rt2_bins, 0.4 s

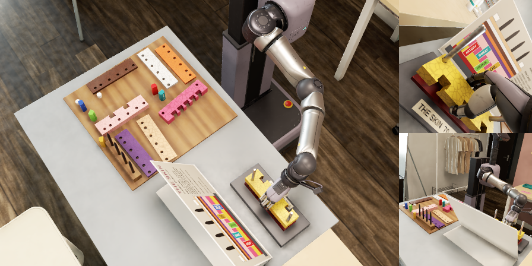R 543 -465 80, -5 0 -100, -1 -100 0, 50, tips 13 8 105, 18 70 105, 4 71 105, -10 71 102. Base. Camera 804 -929 1576, -37 25 -90, 60 80 -2

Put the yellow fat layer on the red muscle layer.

0 128 127 118 128 128 128 146 128 131 127 128 126 127 128 127 127 128 128 128 128 128 128
